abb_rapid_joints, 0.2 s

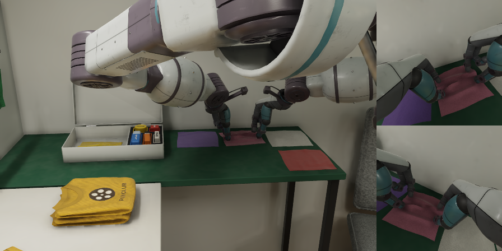R joints 55 60 -62 107 26 -50 81, 697 -296 22, 12 25 -96, 96 -28 5, 13, tips 21 34 153, 23 81 155, 8 54 93. L joints 89 18 -102 86 36 -42 84, 732 -179 22, -4 -28 -96, -96 28 -4, 12, tips 21 -35 153, 23 -81 155, 9 -54 93. Torso joints 516. Base. Camera -345 500 519, 84 -41 -35, -44 -90 -1
T_ROB_R: MoveAbsJ [55.3,60.0,-62.0,106.6,26.5,-49.7,80.6], vmax, fine, tool0;
T_ROB_R: g_MoveTo 12.8;
T_ROB_R: Set_thumb [21.2,34.5,153.0];
T_ROB_R: Set_index [23.4,81.0,155.2];
T_ROB_R: Set_middle [8.5,54.3,93.2];
T_ROB_L: MoveAbsJ [89.5,17.6,-102.4,86.2,35.6,-42.3,83.5], vmax, fine, tool0;
T_ROB_L: g_MoveTo 12.2;
T_ROB_L: Set_thumb [21.3,-35.0,153.5];
T_ROB_L: Set_index [23.2,-81.1,154.7];
T_ROB_L: Set_middle [8.8,-54.0,93.2];
Set_torso [516.3];
Set_base [0.0,0.0,0.0];

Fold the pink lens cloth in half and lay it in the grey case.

T_ROB_R: MoveAbsJ [55.4,59.9,-62.0,106.5,26.4,-49.7,80.6], vmax, fine, tool0;
T_ROB_R: Set_thumb [21.1,33.6,152.9];
T_ROB_R: Set_index [22.8,83.1,154.7];
T_ROB_R: Set_middle [7.7,54.3,93.1];
T_ROB_L: MoveAbsJ [89.3,17.6,-102.3,86.1,35.0,-42.3,83.7], vmax, fine, tool0;
T_ROB_L: g_MoveTo 10.1;
T_ROB_L: Set_thumb [21.2,-36.5,152.6];
T_ROB_L: Set_index [22.7,-83.6,154.7];
T_ROB_L: Set_middle [8.8,-54.0,93.5];
Set_base [0.1,0.0,0.0];
